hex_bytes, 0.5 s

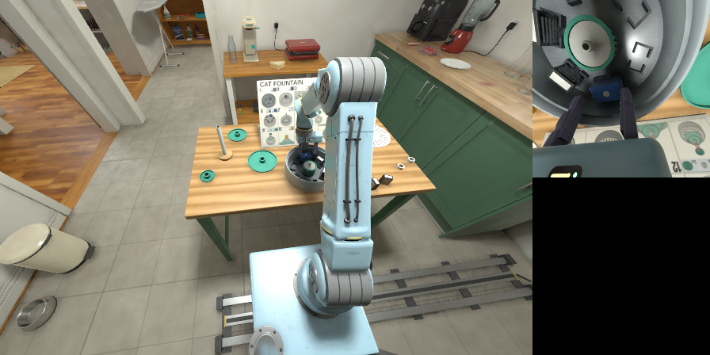R 156 558 565, 3 98 -21, -99 1 -12, 53. Base. Camera 1490, 0 80 60, 100 0 0

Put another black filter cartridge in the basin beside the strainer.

A203AB6C97D78FF8CE586800800800
